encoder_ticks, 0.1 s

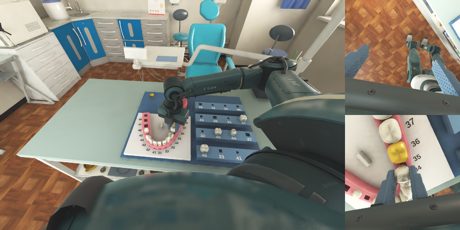R joints 75 54 -91 119 -104 83 -59, 382 -208 86, 0 0 -100, -83 -56 0, 23. L joints 157 56 -122 97 -53 112 -142, 361 321 471, 0 0 -100, 0 -100 0, 110. Torso joints 473. Base. Head -30 48. Camera 98 -39 539, 58 -33 -74, -50 -87 0
2901,2667,1012,3398,863,2989,1379,23,3830,2684,658,3149,1448,3319,430,110,473,0,0,2048,1706,2595

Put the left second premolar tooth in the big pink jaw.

2895,2665,1008,3394,855,2983,1379,14,3830,2684,658,3149,1448,3319,430,110,473,0,0,2048,1708,2594
